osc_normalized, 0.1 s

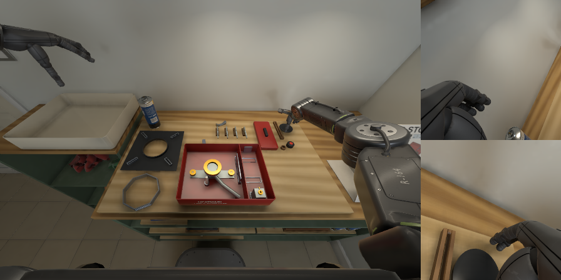R 704 -420 46, 0 0 -100, 87 -50 0, 81, tips 12 -9 103, 20 88 104, 5 88 105, -9 34 55, -18 33 50. L 522 361 407, 26 -16 -95, -81 50 -31, 81, tips 13 10 103, 18 -89 104, 3 -90 105, -11 -90 102, -24 -88 86. Base. Head 0 48. Camera 133 1 561, 67 0 -74, 0 -100 0

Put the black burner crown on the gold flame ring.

[-0.002, 0.001, -0.012, 0.000, 0.000, 0.000, -1.00, 0.000, 0.000, 0.000, 0.000, 0.000, 0.000, 0.000, 0.000, 0.000, 0.000, 0.000, 0.000, 0.000, 0.000, 0.000, 0.000, 0.000, 0.000, 0.000, 0.000, 0.000, -1.00, 0.000, 0.000, 0.000, 0.000, 0.000, 0.000, 0.000, 0.000, 0.000, 0.000, 0.000, 0.000, 0.000, 0.000, 0.000, 0.000, 0.000, 0.000, 0.000, 0.000]
